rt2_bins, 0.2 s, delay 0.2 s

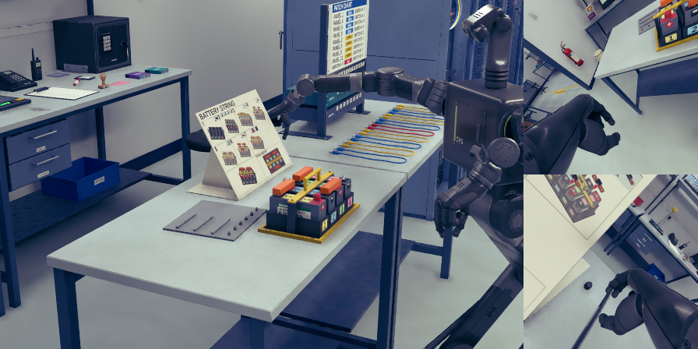R 392 -750 76, 0 1 -100, 83 -55 -1, 38, tips 15 20 124, 24 74 125, 6 73 125, -10 41 65, -22 40 59. L 365 369 129, 0 0 -100, -99 17 0, 6, tips 16 -32 124, 16 -62 126, 6 -43 74, -10 -40 66, -22 -39 59. Base. Camera 1294 1725 792, -31 -90 -31, -95 32 0

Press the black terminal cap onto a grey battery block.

0 128 128 128 128 128 128 154 128 128 128 128 128 128 128 128 128 128 128 128 128 128 128 128 128 128 128 128 128 239 128 128 128 128 128 128 128 128 128 128 128 128 128 128 128 128 128 128
